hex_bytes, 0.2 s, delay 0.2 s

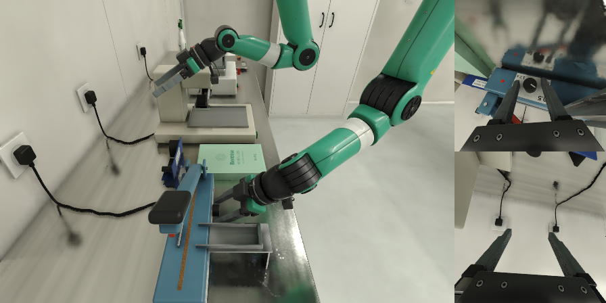R -206 270 709, -84 53 -15, 17 0 -99, 80. L -19 480 418, -64 72 25, 0 33 -94, 45. Base. Camera 525, 0 58 81, 100 0 0

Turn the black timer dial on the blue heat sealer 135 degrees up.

8008008008008008000007FF804805800800800EF2800800800
